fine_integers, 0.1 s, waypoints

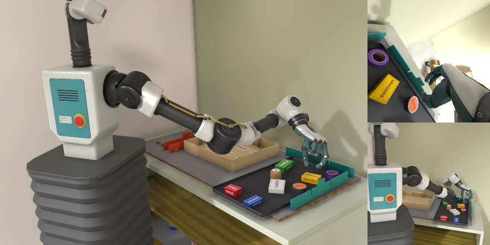R 266 -731 117, -37 3 -93, -30 -95 9, 29, tips 15 24 124, 24 69 126, 6 69 125, -10 40 66, -21 39 59. Base. Camera -1100 -863 689, 87 40 -29, 40 -92 -6
26595,-73140,11714,30142,-4858,-5887,2947,1514,2442,12436,2384,6888,12563,596,6890,12541,-991,4021,6646,-2141,3865,5937,0,0,0

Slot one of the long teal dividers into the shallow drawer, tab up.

24826,-75767,11202,29941,-6457,-6241,2926,1523,2450,12438,2380,6882,12565,596,6886,12545,-1000,4010,6690,-2091,3863,6001,-14,6,1
